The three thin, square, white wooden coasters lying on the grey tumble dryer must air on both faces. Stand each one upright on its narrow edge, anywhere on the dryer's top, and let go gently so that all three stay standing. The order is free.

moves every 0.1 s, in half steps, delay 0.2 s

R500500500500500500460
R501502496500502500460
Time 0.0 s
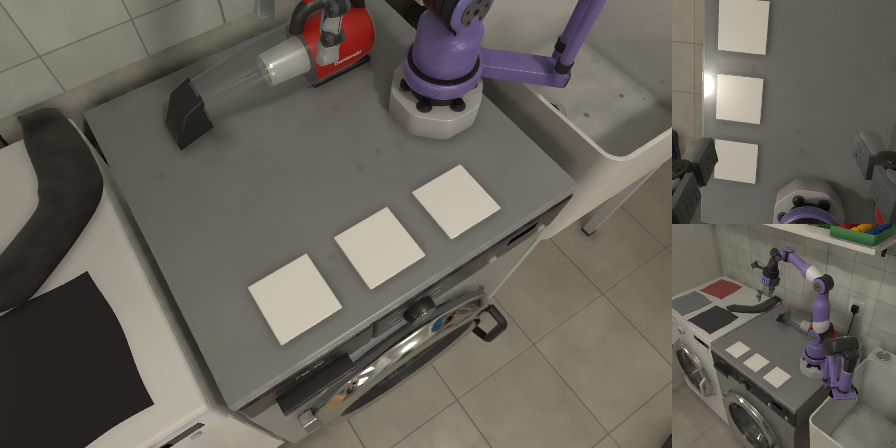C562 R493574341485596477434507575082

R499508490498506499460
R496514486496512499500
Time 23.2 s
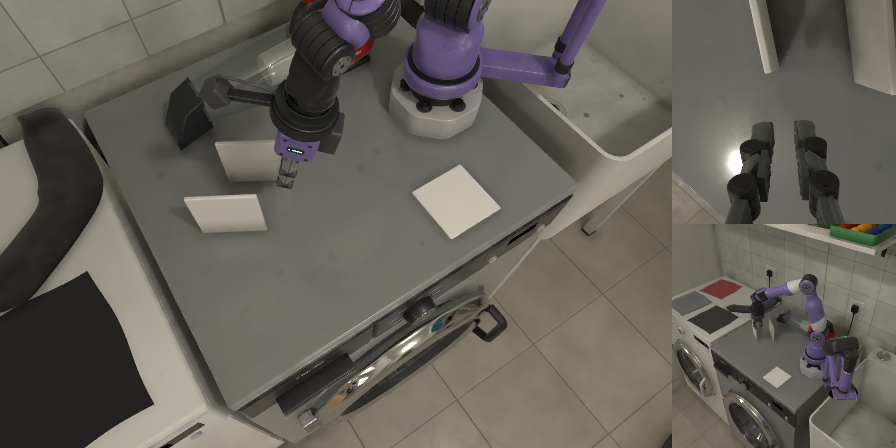C562 R489617332474597501515503599013

R602524519495548483500
R598528518495546483500
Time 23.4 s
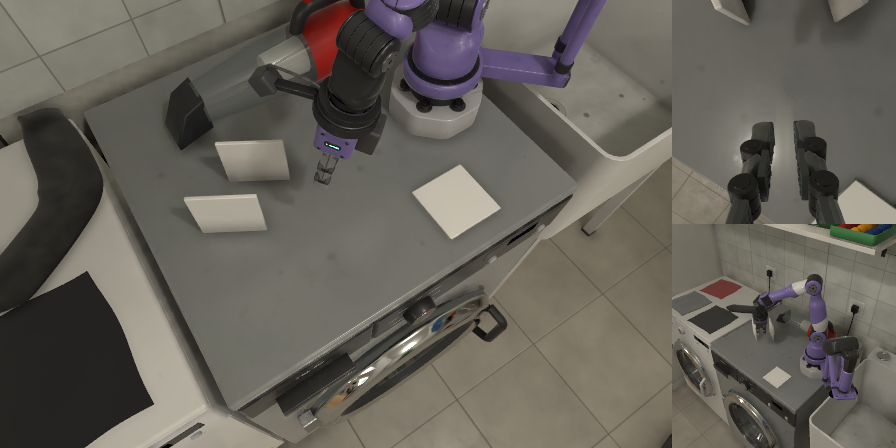C562 R502619334479598503534504594008

R593532517496546485500
R591536515496546485500
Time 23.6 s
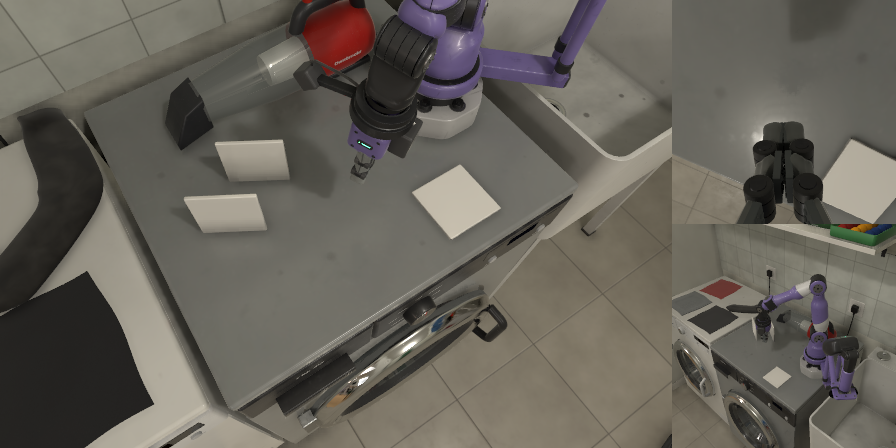C562 R512622336485599504550504587000

R584544513496544485500
R578554513496542485500
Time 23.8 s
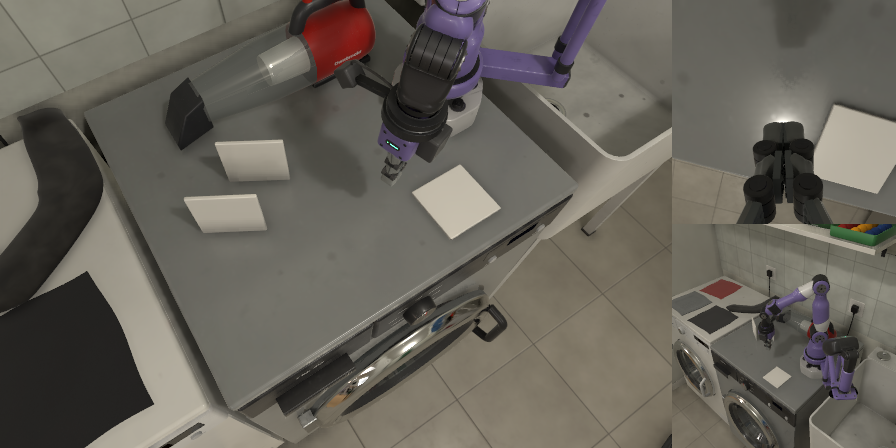C562 R520624337490599504561503579000

R561558511496534486500
R539554506497522490500
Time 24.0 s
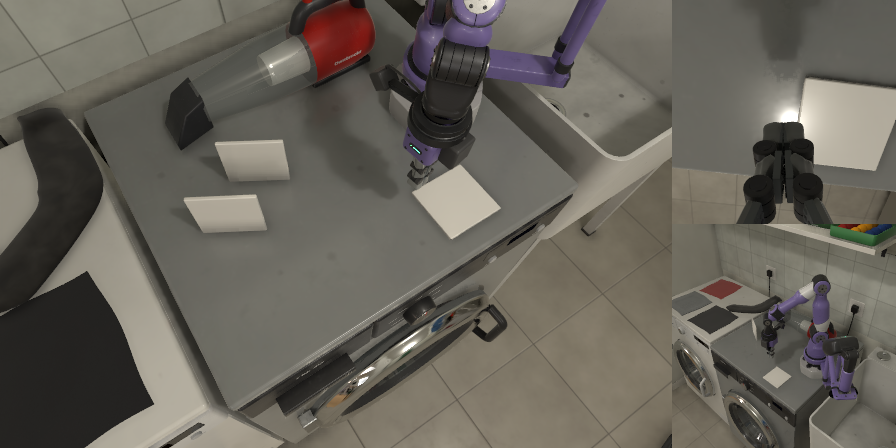C562 R531630338496600503576501565000

R519538503498512494500
R507516502
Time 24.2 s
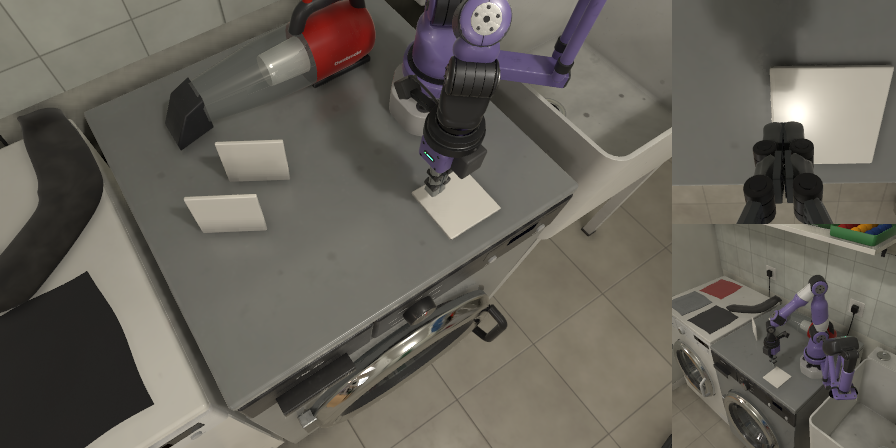C562 R537637339501600502583498556000

hold
hold
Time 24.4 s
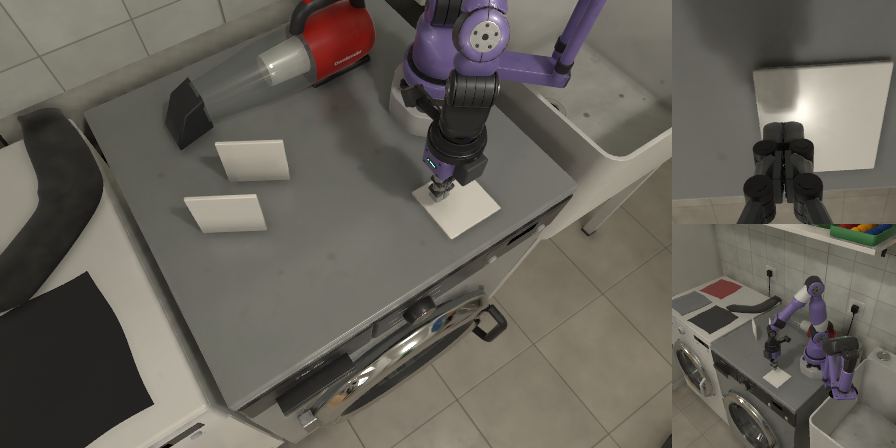C562 R539640340502600502584497554000

hold
hold
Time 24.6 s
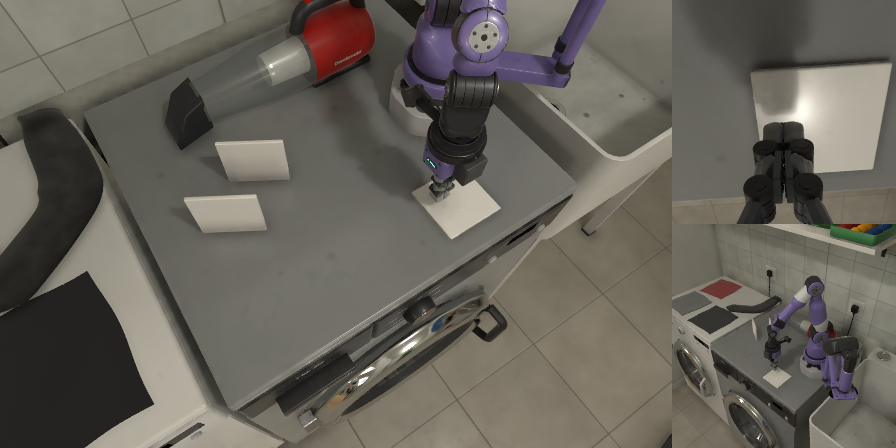C562 R539640340502600502584497553000

hold
R499516498
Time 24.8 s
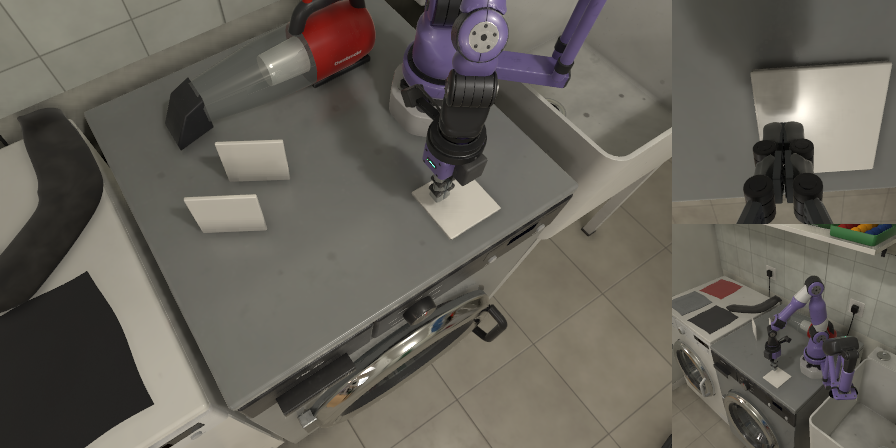C562 R539640340502600502584497553000

R499530498
R498528501500498500500
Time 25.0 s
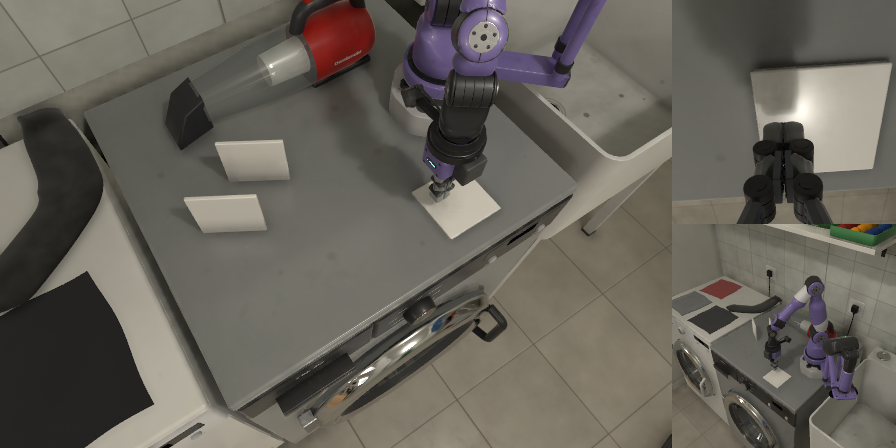C562 R539640340502600502584497554000

R500518500
R500508500
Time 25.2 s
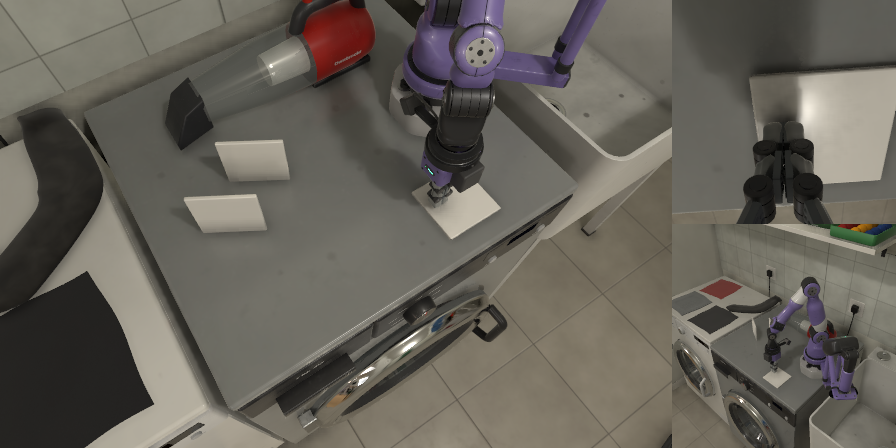C562 R539644339503600502584497554000

hold
hold
